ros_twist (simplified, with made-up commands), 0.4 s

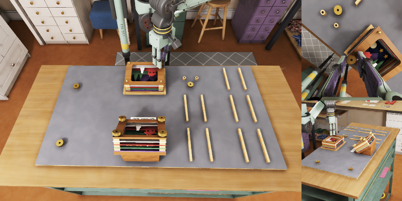R 474 -10 957, 0 0 -100, 50 -87 0, 32. Base. Camera 997 -160 1508, -52 10 -85, 22 98 -2

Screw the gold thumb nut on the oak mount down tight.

twist: {linear: {x: 0.000, y: 0.000, z: 0.000}, angular: {x: 0.00, y: 0.00, z: 1.82}}
gripper: {position: 0.015}
cmd_vel: {linear: {x: 0.000, y: 0.000}, angular: {z: 0.000}}
